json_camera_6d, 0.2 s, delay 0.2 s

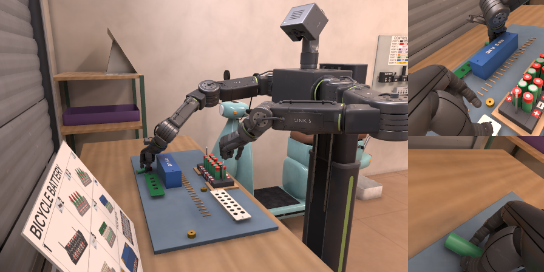R -241 134 1196, -20 98 9, -62 -20 76, 6, tips 12 25 104, 13 50 105, 6 36 61, -8 34 54, -18 33 49. L 86 66 942, 8 75 65, 99 3 -16, 13, tips 13 -21 104, 13 -57 106, 5 -36 62, -8 -34 55, -18 -33 50. Base. Camera 461, -1 -97 -26
{"right": {"position": [-0.241, 0.134, 1.196], "rotation": [-0.757, -0.090, -0.647, -0.623, -0.198, 0.757], "gripper": 0.006, "thumb": [0.012, 0.025, 0.104], "index": [0.013, 0.050, 0.105], "middle": [0.006, 0.036, 0.061], "ring": [-0.008, 0.034, 0.054], "little": [-0.018, 0.033, 0.049]}, "left": {"position": [0.086, 0.066, 0.942], "rotation": [0.144, -0.657, 0.740, 0.986, 0.032, -0.163], "gripper": 0.013, "thumb": [0.013, -0.021, 0.104], "index": [0.013, -0.057, 0.106], "middle": [0.005, -0.036, 0.062], "ring": [-0.008, -0.034, 0.055], "little": [-0.018, -0.033, 0.050]}, "base": [0.000, 0.000, 0.000]}

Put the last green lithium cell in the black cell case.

{"right": {"position": [-0.241, 0.113, 1.196], "rotation": [-0.706, -0.075, -0.704, -0.684, -0.185, 0.705], "gripper": 0.000, "thumb": [0.014, 0.043, 0.098], "index": [0.016, 0.034, 0.098], "middle": [0.006, 0.036, 0.056], "ring": [-0.008, 0.034, 0.051], "little": [-0.018, 0.033, 0.045]}, "left": {"position": [0.086, 0.066, 0.942], "rotation": [0.144, -0.656, 0.741, 0.986, 0.033, -0.163], "gripper": 0.013, "thumb": [0.013, -0.021, 0.104], "index": [0.013, -0.057, 0.106], "middle": [0.005, -0.036, 0.062], "ring": [-0.008, -0.034, 0.055], "little": [-0.018, -0.033, 0.050]}, "base": [0.000, 0.000, 0.000]}
